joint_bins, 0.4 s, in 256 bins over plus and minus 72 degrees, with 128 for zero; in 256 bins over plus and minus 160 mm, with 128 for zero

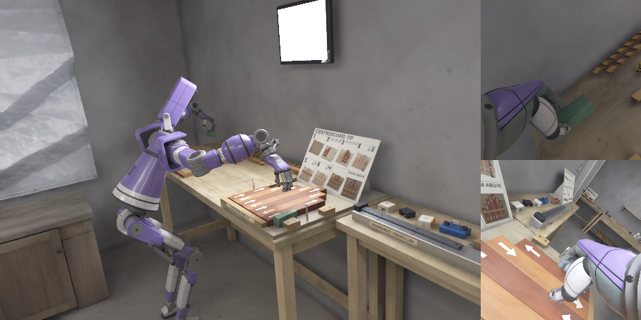R joints 127 98 -77 76 53 -87 57, 330 -744 126, 0 0 -100, 10 -99 0, 46, tips 15 16 125, 20 77 125, 4 77 125, -13 78 122. L joints 132 66 -84 50 98 -70 -24, 594 542 138, 0 0 -100, -99 12 0, 27, tips 16 -26 124, 21 -68 125, 4 -68 125, -12 -68 122. Torso joints 351. Base. Camera -526 -1993 703, 45 85 -28, 86 -49 -10

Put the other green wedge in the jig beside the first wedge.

128 128 128 128 128 128 128 121 128 128 128 128 128 128 128 128 128 128 128 128 130 127 129 126 127 125 128 34 128 128 128 128 128 128 128 128 128 128 128 128 128 128 128 128
